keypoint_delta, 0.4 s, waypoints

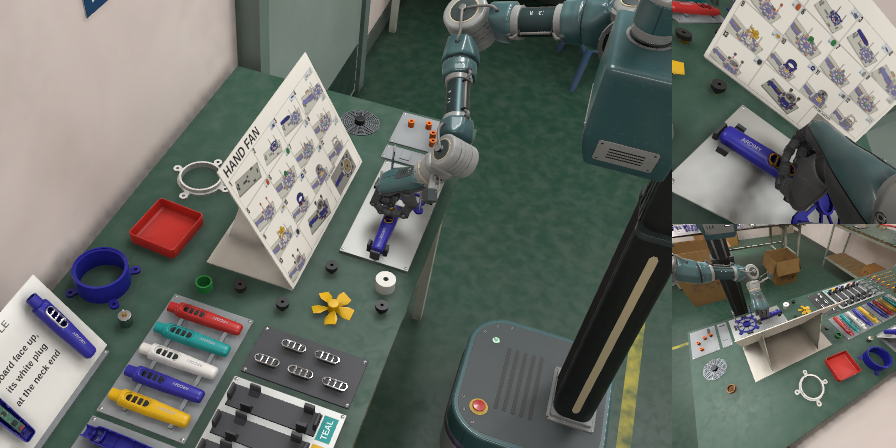R 175 1178 1169, -1 100 0, -94 -1 34, 0, tips 17 40 105, 20 51 106, 7 44 72, -10 40 64, -22 39 58. Base. Camera 1963, 4 72 69, 100 -5 0

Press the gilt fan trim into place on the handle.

R501513499502500501502501501t501502500i500497500m500500495r500500496l501500497 B500500500
